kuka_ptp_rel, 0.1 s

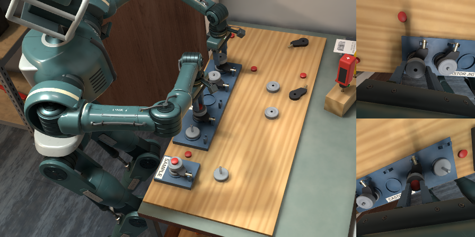R joints 86 3 -101 87 -94 79 -69, 405 66 96, 1 0 -100, -43 -90 -1, 23. L joints 79 56 -91 94 83 -81 13, 476 309 93, 0 1 -100, -43 -90 -1, 49. Torso joints 367. Base. Camera 598 -1096 1390, -15 64 -75, 99 9 -12

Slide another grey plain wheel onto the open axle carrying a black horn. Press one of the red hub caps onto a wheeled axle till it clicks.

R: PTP_REL {A1 -0.26, A2 -0.10, A3 -0.18, A4 -0.26, A5 -0.18, A6 -0.21, A7 -0.09}
R: GRIP(0.0)
L: PTP_REL {A1 -0.01, A2 -0.03, A3 0.00, A4 -0.09, A5 0.03, A6 0.00, A7 -0.06}
L: GRIP(38.9)
